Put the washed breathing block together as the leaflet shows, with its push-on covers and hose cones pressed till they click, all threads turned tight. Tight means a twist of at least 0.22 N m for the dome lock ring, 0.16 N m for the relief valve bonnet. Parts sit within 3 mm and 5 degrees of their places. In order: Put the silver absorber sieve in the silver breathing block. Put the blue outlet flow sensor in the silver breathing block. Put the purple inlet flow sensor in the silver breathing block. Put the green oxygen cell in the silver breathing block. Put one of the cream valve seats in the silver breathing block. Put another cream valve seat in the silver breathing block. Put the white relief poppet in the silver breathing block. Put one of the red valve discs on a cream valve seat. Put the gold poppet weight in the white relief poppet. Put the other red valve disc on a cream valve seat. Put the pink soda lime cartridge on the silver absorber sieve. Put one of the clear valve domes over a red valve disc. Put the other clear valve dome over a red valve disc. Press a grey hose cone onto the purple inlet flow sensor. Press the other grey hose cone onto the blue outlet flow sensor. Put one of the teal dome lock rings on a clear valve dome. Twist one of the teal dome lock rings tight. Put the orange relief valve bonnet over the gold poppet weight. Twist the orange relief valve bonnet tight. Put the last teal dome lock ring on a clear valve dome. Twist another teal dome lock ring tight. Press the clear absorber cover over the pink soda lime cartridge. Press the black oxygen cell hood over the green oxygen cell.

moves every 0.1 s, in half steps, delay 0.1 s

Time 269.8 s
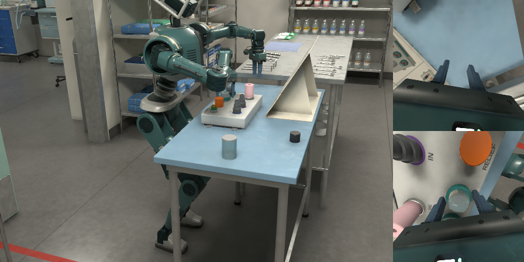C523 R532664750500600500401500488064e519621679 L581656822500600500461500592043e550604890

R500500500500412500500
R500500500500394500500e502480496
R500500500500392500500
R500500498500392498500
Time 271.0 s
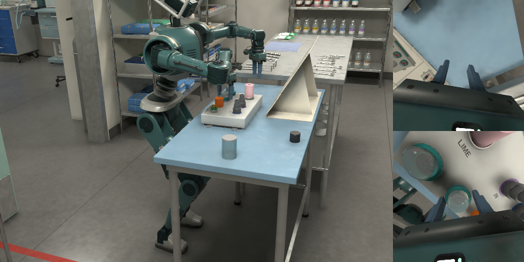C523 R532664750501600499575499434064e520613678 L581656822500600500461500592043e550604890

R500500500500390500500
R500500500500392500500
R500500500500392500500
R500500500500392500500
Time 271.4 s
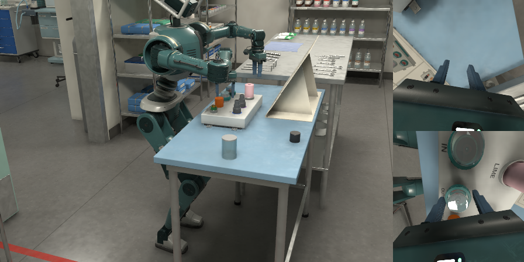C523 R532664750501600499599499511064e520612678 L581656822500600500461500592043e550604890

R500500500500390502500
R500500500500390502500
R500500500500392500500
R500500500500392500500
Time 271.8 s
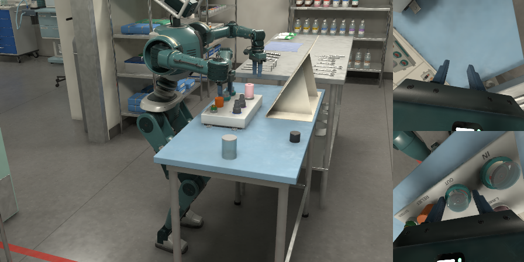C523 R532664750500600500559500581064e520610678 L581656822500600500461500592043e550604890

R500500500500390500500
R500500500500392500500
R500500500500392500500
R500500500500390500500
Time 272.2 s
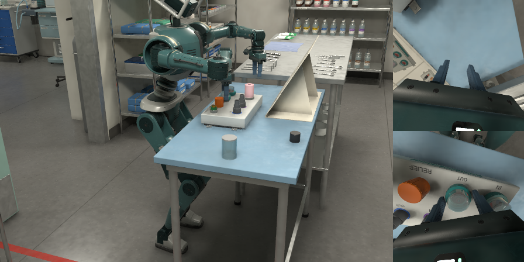C523 R532664750501600500481500598064e520609678 L581656822500600500461500592043e550604890

R500500500500392500500
R500500500500392500500
R500500500500398500500
R500500500500436500500
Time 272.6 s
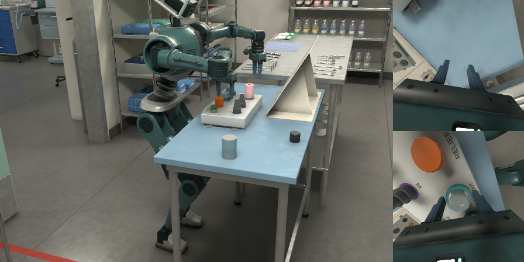C523 R532664750501600500415501552064e520608678 L581656822500600500461500592043e550604890

hold
hold
R500500500500500500489
hold
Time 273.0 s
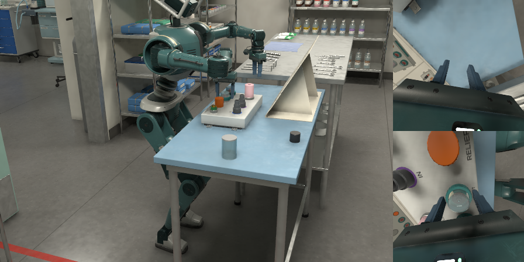C523 R532664750501600500407500536064e520607678 L581656822500600500461500592043e550604890

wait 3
R502500498500500500495
hold
hold
R502500498500548500500
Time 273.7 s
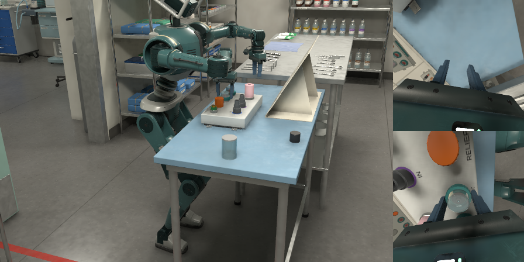C523 R532664751500600500406500535057e520607678 L581656822500600500461500592043e550604890

R502500498500594500500e500498502
R502500498500608500500
R502500498500608500500
R502500500500610500500
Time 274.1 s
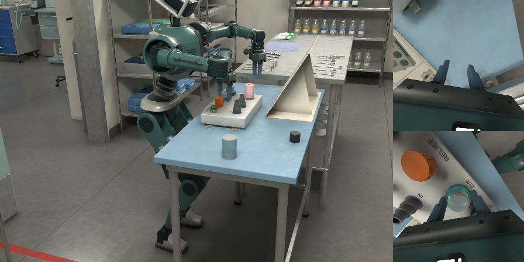C523 R532664750500600500447500585057e520607677 L581656822500600500461500592043e550604890

R502500500500612500500
R502500500500612500500
R502500500500610500500
R502500500500610500500
